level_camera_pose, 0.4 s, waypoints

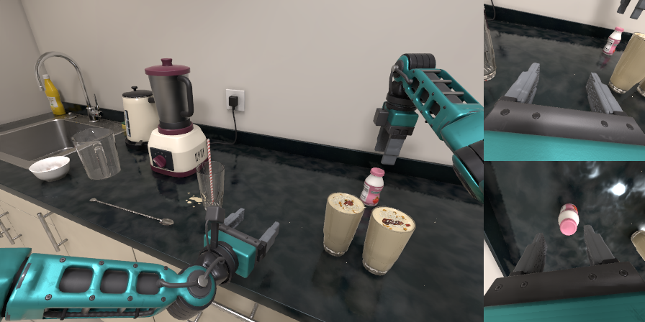R 373 276 560, 1 100 5, -23 5 -97, 60. L 32 364 395, 52 14 84, 85 0 -52, 75. Camera 1343, 0 47 88, 100 0 0
R593569390501600505477505403060 L508591349552514584585500448075

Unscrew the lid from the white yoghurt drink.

R592575389500600500473500404046
